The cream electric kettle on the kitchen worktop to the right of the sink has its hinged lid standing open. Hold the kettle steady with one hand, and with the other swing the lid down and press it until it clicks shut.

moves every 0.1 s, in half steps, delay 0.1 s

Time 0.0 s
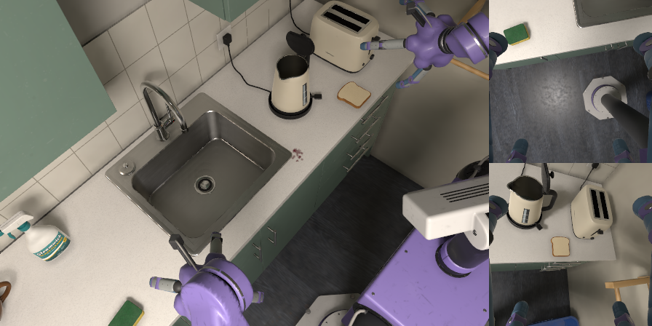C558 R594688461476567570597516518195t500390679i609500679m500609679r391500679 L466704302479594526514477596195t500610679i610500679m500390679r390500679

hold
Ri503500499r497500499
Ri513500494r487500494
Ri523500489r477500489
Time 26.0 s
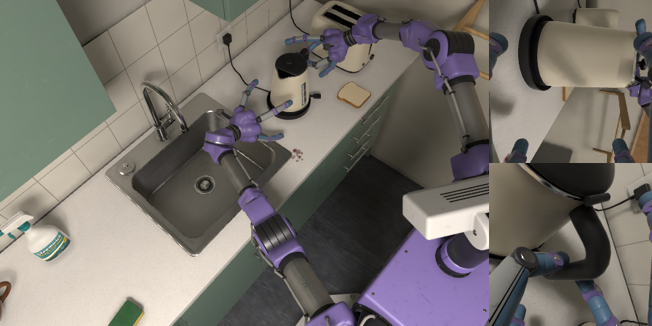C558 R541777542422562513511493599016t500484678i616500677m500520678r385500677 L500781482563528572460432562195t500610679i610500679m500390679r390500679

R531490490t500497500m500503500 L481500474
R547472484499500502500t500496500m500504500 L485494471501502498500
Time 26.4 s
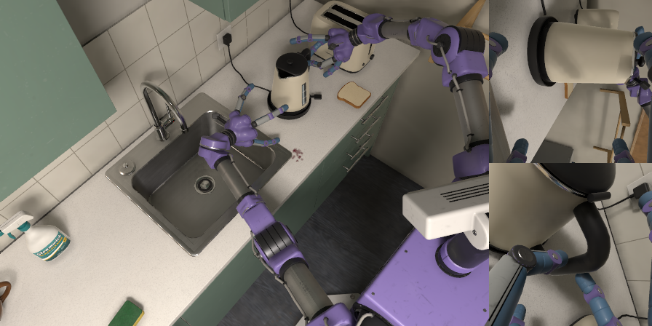C558 R547775541422561514512493599022t500481678i616500677m500523678r385500677 L496781477564528572460432562195t500610679i610500679m500390679r390500679

R543434489497496501500t500494500i520500488m500503500r483500490 L493488468499506497500
R541432492496496500500t500489500i516500489m500509501r484500489 L495486467501506498500
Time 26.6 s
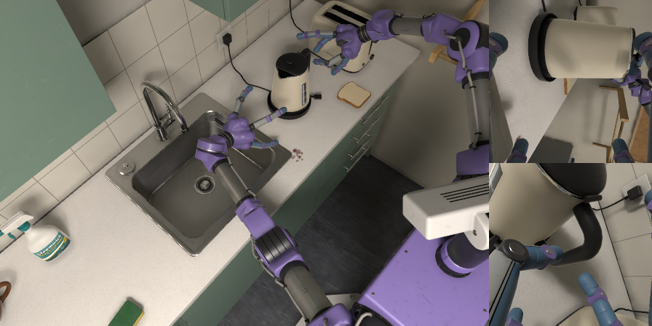C558 R552769539421560513511493599042t500470679i625500672m500532678r374500672 L495780473565528571461433563195t500610679i610500679m500390679r390500679

R543434493496496500500t500493500i513500491m500506501r488500491 L498486466501506498500
R536444494t500481500i509500493m500518500r490500492 L500490471
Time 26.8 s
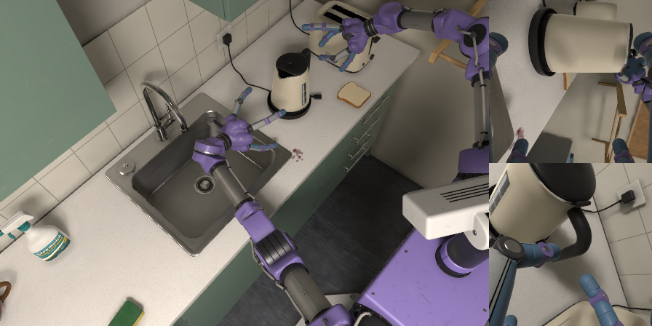C558 R556762538421560512510494599045t500468679i637500665m500533679r365500666 L495778470566527569461433563195t500610679i610500679m500390679r390500679

R526460496498498499500t500475500m500526500 L499492478499504497500
R514480498t500469500m500535500r497500498
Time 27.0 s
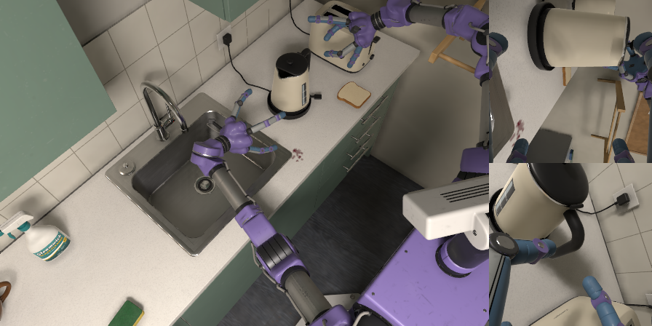C558 R560755537421560511509495599062t500459679i643500660m500540679r357500660 L494777467567527569462433564195t500610679i610500679m500390679r390500679

Rt500464500m500538500
Rt500463500m500539500
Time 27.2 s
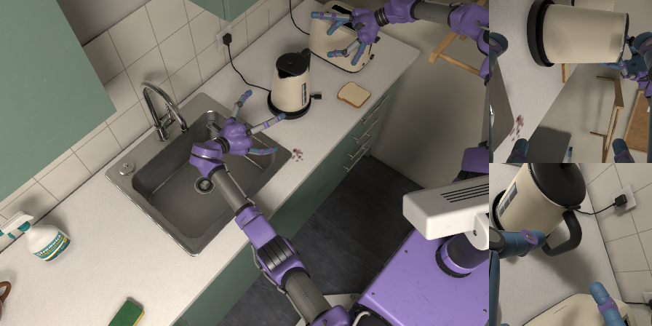C558 R562753537421561510509495600112t500434679i646500658m500565680r355500658 L494776465568527568462434564195t500610679i610500679m500390679r390500679

Rt500462499m500533500
Rt500478500m500525499
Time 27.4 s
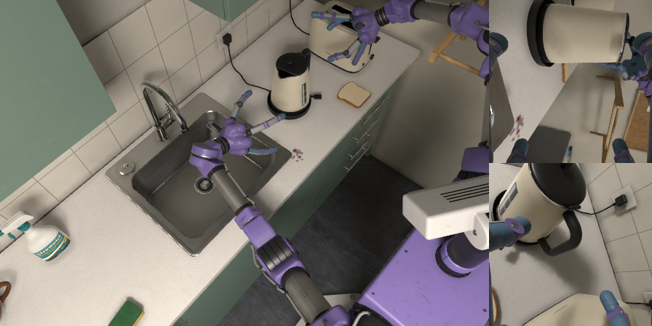C558 R562753537421561510509495600149t500415680i646500658m500584680r354500658 L494776465569527568462434565195t500610679i610500679m500390679r390500679

Rt500490500m500515499
Rt500495500
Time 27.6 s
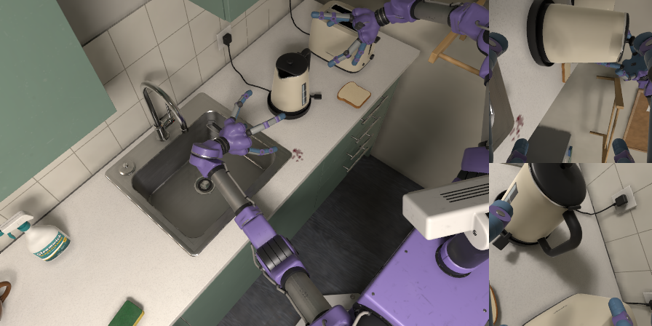C558 R562753537421561510509495600190t500394679i646500658m500603680r354500658 L494776465569527568462434565195t500610679i610500679m500390679r390500679

Rt500496499i500500499
hold
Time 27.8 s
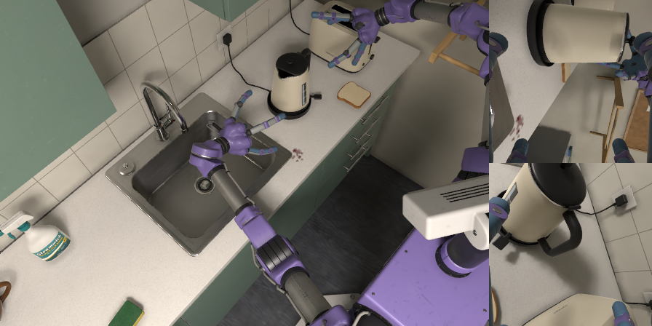C558 R562753537421561510509495600195t500392680i646500658m500610679r354500658 L494776465569527568462434565195t500610679i610500679m500390679r390500679

Rt500501500i501500499
Ri503500497
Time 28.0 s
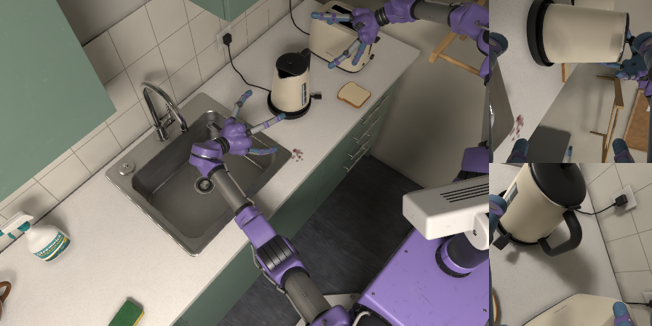C558 R562753537421561510509495600195t500389679i642500661m500610679r354500658 L494776465569527568462434565195t500610679i610500679m500390679r390500679

Ri503500497
Ri505500496
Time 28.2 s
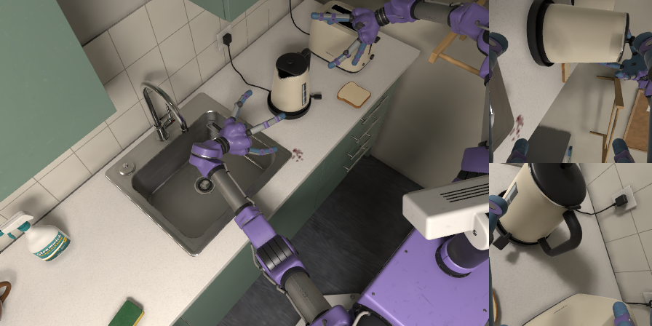C558 R562753537421561510509495600195t500390679i642500661m500610679r354500658 L494776465569527568462434565195t500610679i610500679m500390679r390500679

Ri503500497 L501500498
hold
Ri504500496
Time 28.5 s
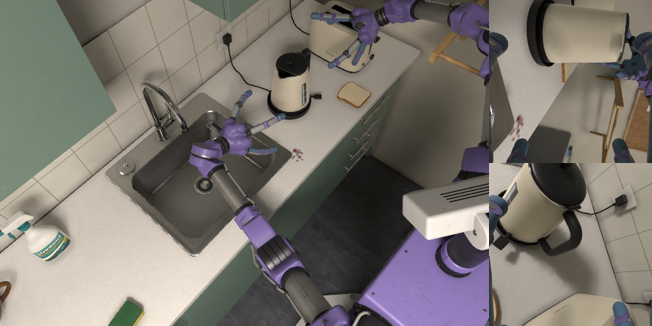C558 R562753537421561510509495600195t500390679i642500661m500610679r354500658 L495776465569527568462434565195t500610679i610500679m500390679r390500679

Ri503500497
hold
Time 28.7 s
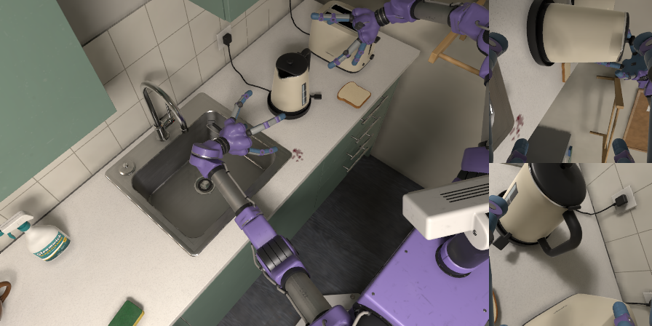C558 R562753537421561510509495600195t500390679i641500662m500610679r354500658 L495776465569527568462434565195t500610679i610500679m500390679r390500679

hold
Ri503500497
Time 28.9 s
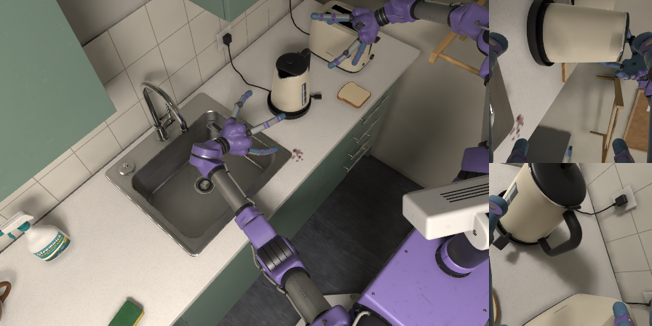C558 R562753537421561510509495600195t500390679i641500662m500610679r354500658 L495776465569527568462434565195t500610679i610500679m500390679r390500679

hold
Ri503500497
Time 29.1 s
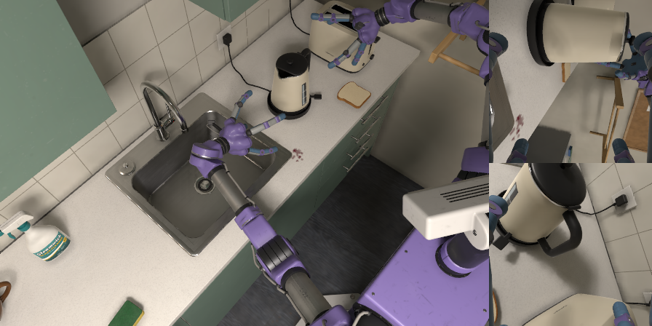C558 R562753537421561510509495600195t500390679i640500663m500610679r354500658 L495776465569527568462434565195t500610679i610500679m500390679r390500679

Ri503500497
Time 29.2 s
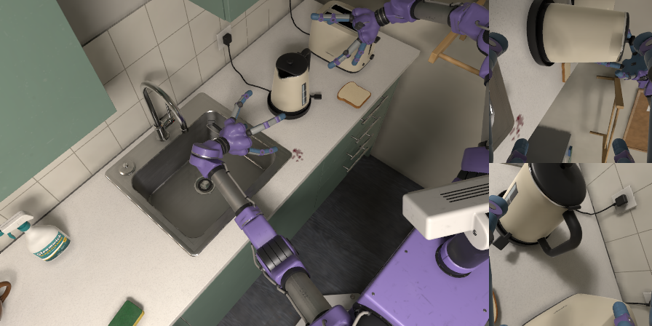C558 R562753537421561510509495600195t500390679i640500663m500610679r354500658 L495776465569527568462434565195t500610679i610500679m500390679r390500679

Ri503500497
done
